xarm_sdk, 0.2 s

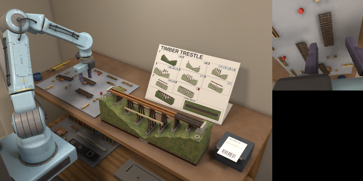R 476 97 130, 0 -2 -100, -100 0 0, 46. Base. Camera -320 -878 851, 64 53 -55, 63 -78 -2
arm.set_servo_cartesian([476.3, 96.6, 130.4, -179.9, -1.1, -89.8])
arm.set_gripper_position(540)
base.move(0.0, 0.0, 0.0)

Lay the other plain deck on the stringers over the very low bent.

arm.set_servo_cartesian([477.1, 127.1, 90.4, -179.9, -0.4, -89.8])
